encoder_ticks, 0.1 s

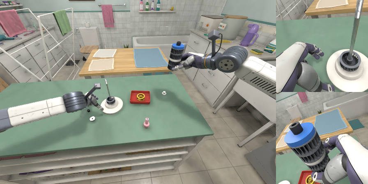R joints 76 71 -64 111 76 -42 83, 603 -236 1123, 27 77 -57, 94 -33 0, 49, tips 16 13 125, 24 77 125, 6 77 125, -10 43 56, -22 42 51. L joints 79 55 -93 119 35 -70 116, 570 191 910, 23 -34 -91, -84 -54 -1, 78, tips 15 -1 125, 24 -94 126, 6 -93 125, -10 -41 67, -21 -39 60. Torso joints 669. Base. Camera 133 -8 1387, 73 -7 -68, -9 -100 0
2918,2857,1315,3313,2912,1568,2995,49,16,13,125,24,77,125,6,77,125,-10,43,56,-22,42,51,2942,2670,991,3398,2446,1246,3367,78,15,-1,125,24,-94,126,6,-93,125,-10,-41,67,-21,-39,60,669,0,0,2048

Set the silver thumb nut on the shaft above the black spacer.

2952,2797,1278,3340,2809,1542,3117,34,18,37,121,23,66,123,6,66,122,-11,43,56,-21,41,51,2965,2700,974,3418,2472,1261,3264,78,15,-1,125,24,-94,126,6,-94,125,-10,-41,67,-21,-39,60,666,0,0,2048
